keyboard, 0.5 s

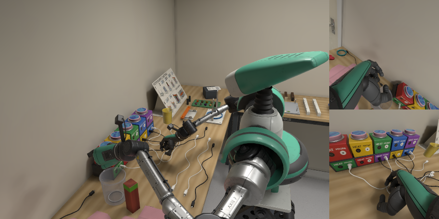R -36 811 1139, -39 86 -31, -48 10 87, 16, tips 17 25 107, 17 68 108, 7 44 74, -10 40 66, -21 39 60. L -246 537 794, -20 46 86, 93 -17 31, 15, tips 18 -26 107, 17 -68 107, 6 -43 74, -10 -40 67, -21 -39 60. Base. Camera 895, -2 43 90, 100 4 0

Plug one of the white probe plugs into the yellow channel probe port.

R> d28 f2 s90 i3 q19 j2 x1
